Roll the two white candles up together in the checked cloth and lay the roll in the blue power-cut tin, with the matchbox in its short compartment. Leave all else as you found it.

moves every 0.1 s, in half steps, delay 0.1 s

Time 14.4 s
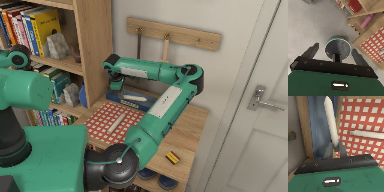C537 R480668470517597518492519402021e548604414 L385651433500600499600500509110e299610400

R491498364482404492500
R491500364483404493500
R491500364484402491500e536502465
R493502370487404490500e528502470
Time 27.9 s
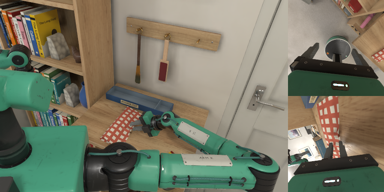C537 R494682433423553536548585477020e589634338 L385651433500600499600500509110e299610400

R528474483497500496500
R521464487493498487500
R500466496489498475500
R480468507484500463500
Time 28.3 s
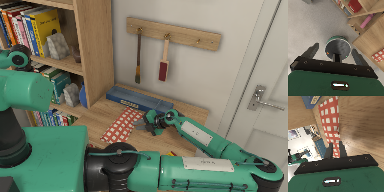C537 R499678431425557535551582476020e589634334 L385651432500600500600500509110e299610400

R470468513480500454500
R464476514478500453500
R460486514478500453500
R456494517479500452500e461472655
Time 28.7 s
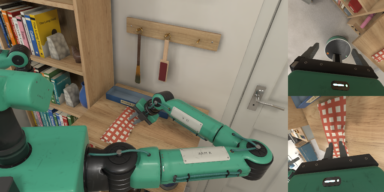C537 R493673433446580525573560466020e588632353 L385651433500600499600500509110e299610400

R453496515481500453500e443460658
R450498516481500453500
R453500515478502453500
R459498511481500460500
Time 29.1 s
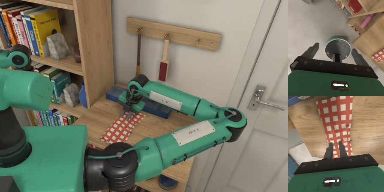C537 R484672437476596511587526459020e577625385 L385651433500600499600500509110e299610400

R467498509485500469500
R482498504493500480500
R494498499498500492500
R499498497
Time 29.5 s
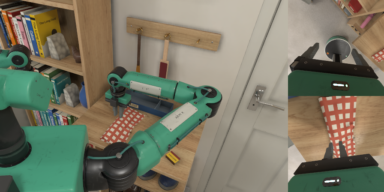C537 R477672439500600500590500457020e563620404 L385651433500600499600500509110e299610400

R499500497
hold
hold
hold
